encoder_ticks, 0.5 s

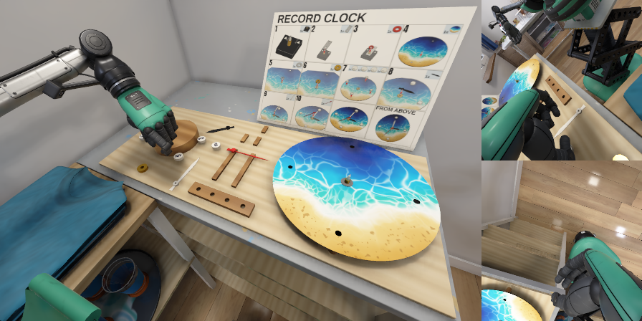R joints 127 124 -94 132 -66 91 -51, 338 -346 117, 40 82 -40, -17 -36 -92, 14, tips 15 32 125, 21 62 126, 4 62 126, -12 61 122, -28 64 109. L joints 106 84 -85 98 129 -97 -90, 419 362 82, 1 -1 -100, 31 95 -1, 20, tips 17 -23 107, 17 -71 107, 6 -44 74, -10 -40 66, -21 -39 59. Torso joints 150. Base. Head 23 32. Camera 191 35 369, 62 33 -71, 38 -92 -10
3496,3461,981,3554,1300,3087,1465,14,15,32,125,21,62,126,4,62,126,-12,61,122,-28,64,109,3257,3005,1077,3164,3512,945,1026,20,17,-23,107,17,-71,107,6,-44,74,-10,-40,66,-21,-39,59,150,0,0,2048,2308,2413

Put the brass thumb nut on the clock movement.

3495,3461,981,3554,1300,3087,1465,15,15,32,125,21,62,125,4,62,126,-12,61,122,-28,64,109,3208,3045,1071,3072,3482,904,887,20,17,-22,107,16,-71,107,6,-44,74,-10,-40,66,-21,-39,59,150,0,0,2048,2308,2412
